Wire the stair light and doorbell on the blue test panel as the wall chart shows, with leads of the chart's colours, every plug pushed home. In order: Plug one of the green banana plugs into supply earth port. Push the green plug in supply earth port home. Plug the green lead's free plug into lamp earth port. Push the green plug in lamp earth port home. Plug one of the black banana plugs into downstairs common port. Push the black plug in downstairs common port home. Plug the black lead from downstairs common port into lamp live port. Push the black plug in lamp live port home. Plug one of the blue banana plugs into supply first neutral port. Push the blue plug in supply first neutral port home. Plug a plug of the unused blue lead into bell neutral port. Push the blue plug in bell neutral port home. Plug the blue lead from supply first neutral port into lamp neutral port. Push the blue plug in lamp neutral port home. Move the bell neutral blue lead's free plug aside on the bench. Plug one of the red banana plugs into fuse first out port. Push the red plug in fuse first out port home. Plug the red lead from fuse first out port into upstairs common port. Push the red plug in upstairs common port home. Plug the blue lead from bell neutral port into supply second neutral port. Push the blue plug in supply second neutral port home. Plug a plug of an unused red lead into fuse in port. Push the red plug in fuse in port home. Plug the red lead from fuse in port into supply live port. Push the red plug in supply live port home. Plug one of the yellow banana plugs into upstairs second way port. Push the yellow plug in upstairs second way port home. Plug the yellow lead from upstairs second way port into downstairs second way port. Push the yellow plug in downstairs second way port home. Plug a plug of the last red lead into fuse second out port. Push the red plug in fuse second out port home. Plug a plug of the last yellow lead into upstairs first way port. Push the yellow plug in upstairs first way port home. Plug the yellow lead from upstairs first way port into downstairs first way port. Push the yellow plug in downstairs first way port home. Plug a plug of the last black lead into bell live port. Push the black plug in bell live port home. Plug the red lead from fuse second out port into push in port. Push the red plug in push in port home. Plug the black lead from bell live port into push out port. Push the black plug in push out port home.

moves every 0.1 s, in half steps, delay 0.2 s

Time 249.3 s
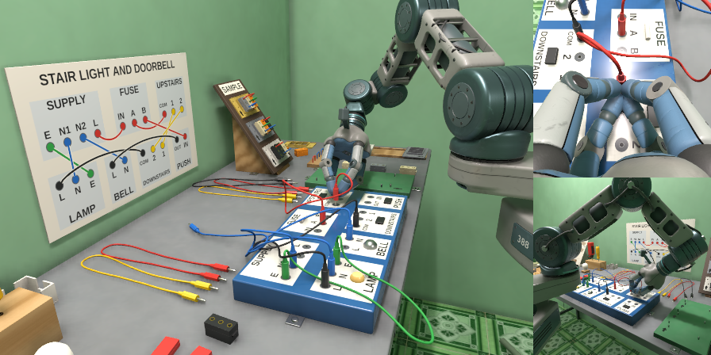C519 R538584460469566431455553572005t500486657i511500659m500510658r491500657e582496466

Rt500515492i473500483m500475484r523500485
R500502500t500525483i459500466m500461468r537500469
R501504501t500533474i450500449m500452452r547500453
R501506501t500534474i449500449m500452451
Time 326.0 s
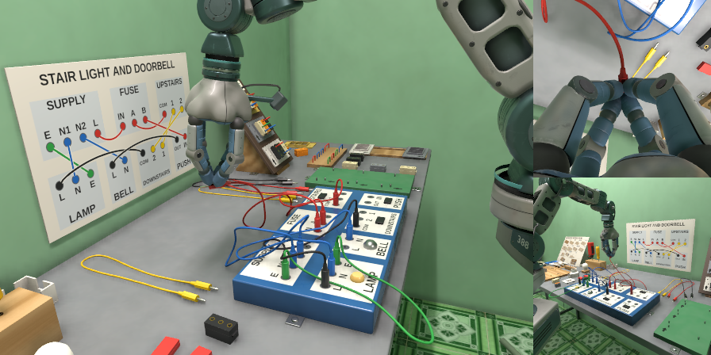C519 R480553413488599501420491441000t500489658i514500659m500508659r491500660e554477387

R558494503491578478500
R557500502487576476500
R554506502481574476500
R551510502478572476500
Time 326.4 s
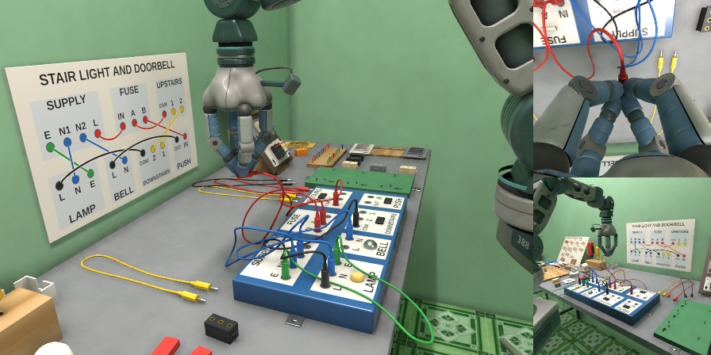C519 R491552413501600498401501487000t500489658i514500659m500508659r491500660e556475386

R548514505473568479500
R548518505467568482500
R552522503459570485500
R558528500450572488500
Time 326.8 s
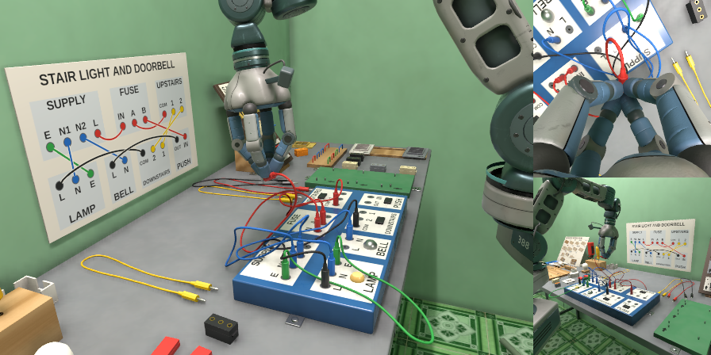C519 R503555413509596474411519541000t500489658i514500659m500508659r491500660e556476400

R558538500443576496500
R551550502439578503500
R538560501444568510500
R524566498455554512500
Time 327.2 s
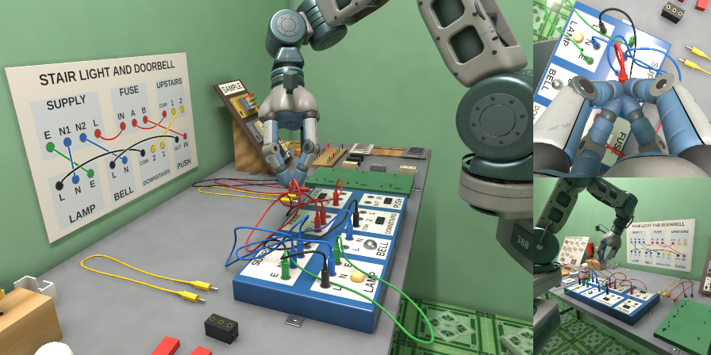C519 R513563412487579440443544569000t500489658i514500659m500508659r491500660e563475417

R514568494471534511500
R507562493487516505500
R503550494
R501536496
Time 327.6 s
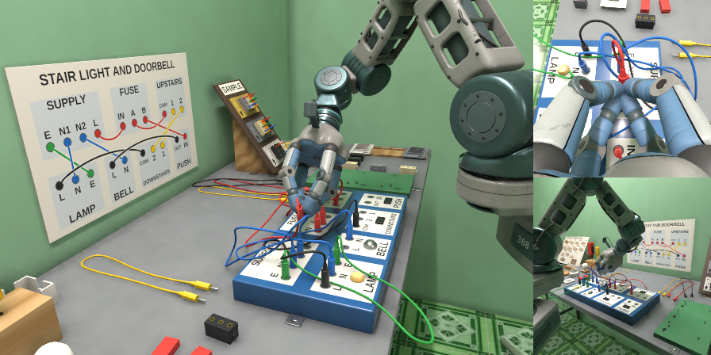C519 R515575411469565431455553571000t500489658i514500659m500508659r491500660e566481429

R503522497
hold
hold
hold
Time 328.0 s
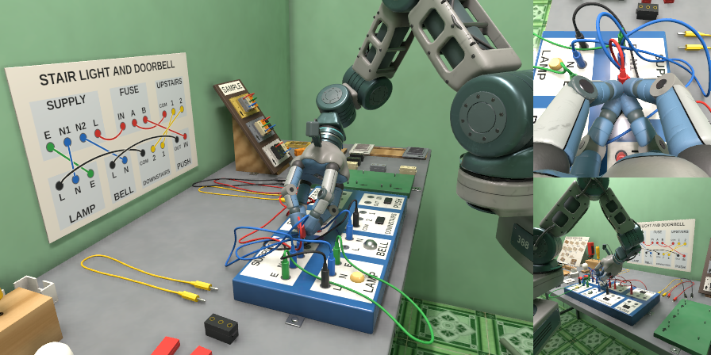C519 R515580410469566431455553572000t500489658i514500659m500508659r491500660e565483431

hold
R504506501
R509512503
R507514504
R503512503
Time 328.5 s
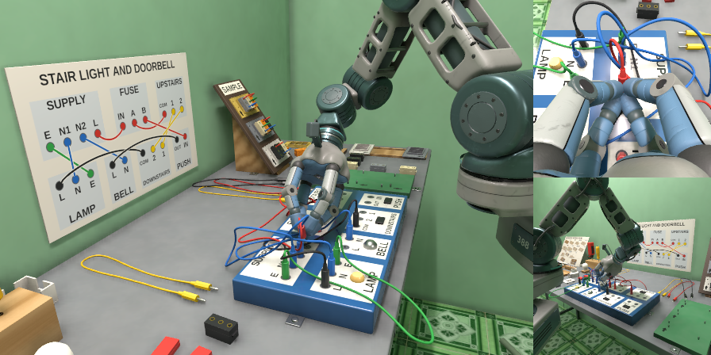C519 R516581411469566432455553572000t500489658i514500659m500508659r491500660e565484431

R497506503
R493502507
R490500510
R489500512
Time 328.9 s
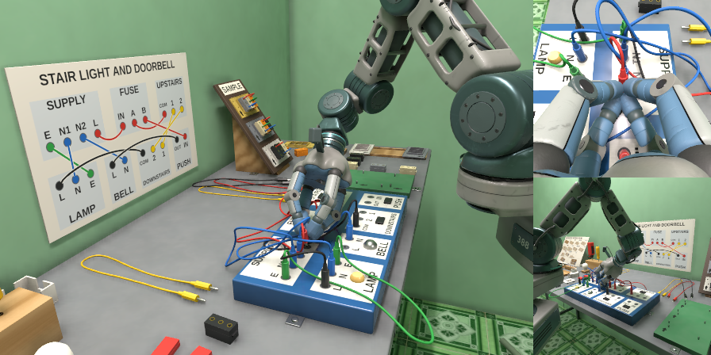C519 R516583411469566432455553572000t500489658i514500659m500508658r491500660e564485433

R487500510
R487500510
R493496507
R500490503
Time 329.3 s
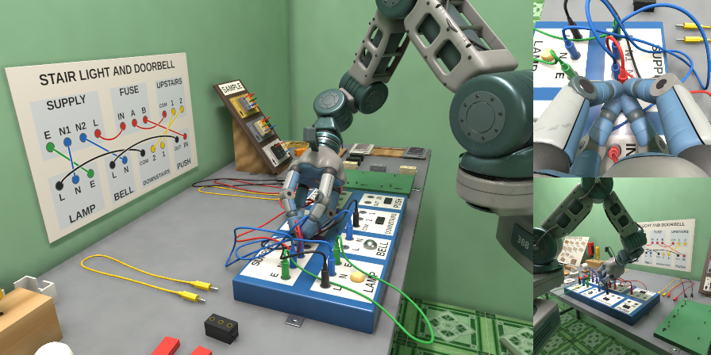C519 R513583414469566431455553572000t500489658i514500659m500508658r491500660e563486434

R506486494
R511486488
R512494481
R512500479
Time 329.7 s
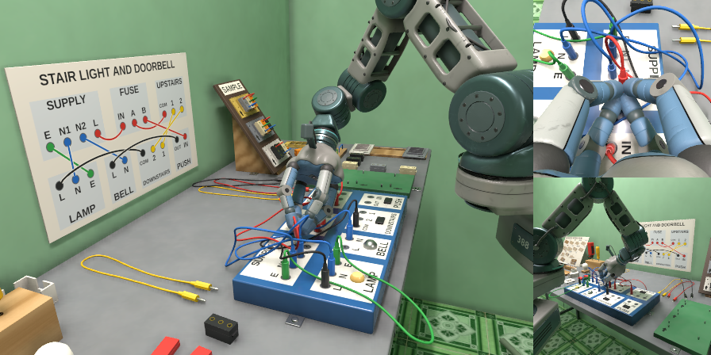C519 R514581414469566432455553572000t500489658i514500659m500508658r491500660e564484433

R508502486
hold
R500500500
hold
